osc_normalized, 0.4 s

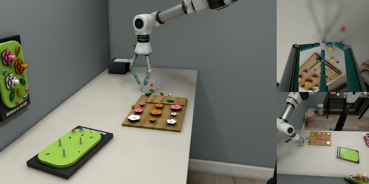R 566 -596 833, 0 1 -100, -97 -24 0, 24, tips 0 -18 199, 16 9 200, -16 9 200. Base. Camera 243 655 1260, 25 -90 -35, -96 -27 -1

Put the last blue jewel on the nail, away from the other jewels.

[0.008, -0.002, -0.022, 0.000, 0.000, 0.000, 0.73, 0.000, 0.000, 0.000, 0.000, 0.000, 0.000, 0.000, 0.000, 0.000, 0.000, 0.000, 0.000]
